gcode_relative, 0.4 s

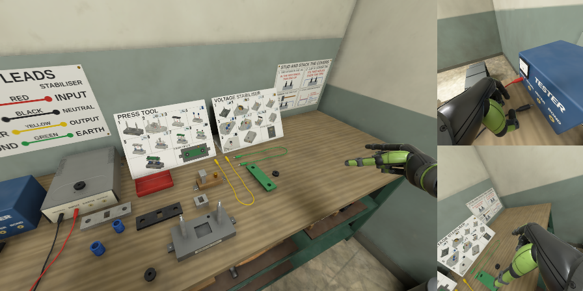R 492 -330 315, 66 56 -50, 65 -76 0, 72, tips 15 -12 123, 15 106 124, 6 43 74, -10 40 66, -21 39 60. L 263 713 51, 43 21 -88, 44 -90 0, 13, tips 18 -27 107, 17 -67 108, 6 -43 74, -10 -41 65, -22 -39 60. Base. Camera 107 9 602, 80 7 -59, 9 -100 0

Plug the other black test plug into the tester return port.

T1 G91 G1 X0.0 Y0.0 Z0.0 A0.0 B0.0 C0.0 S71.2
T2 G91 G1 X19.7 Y11.1 Z-24.9 A-0.1 B0.3 C-1.3 S13.2
